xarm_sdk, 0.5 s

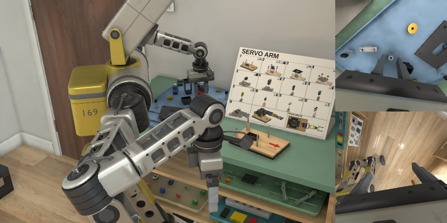R 220 -409 249, 0 0 -100, 0 -100 0, 110. L 343 498 56, -1 0 -100, -100 -10 1, 31. Base. Camera 90 -1194 876, 5 88 -46, 99 -9 -6
right.set_servo_cartesian([219.7, -409.1, 249.3, -180.0, 0.0, 0.0])
right.set_gripper_position(850)
left.set_servo_cartesian([343.1, 498.0, 56.0, 179.7, -0.1, -84.4])
left.set_gripper_position(239)
base.move(0.0, 0.0, 0.0)

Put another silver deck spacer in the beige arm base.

left.set_servo_cartesian([343.6, 498.1, 31.7, 179.7, -0.1, -84.4])
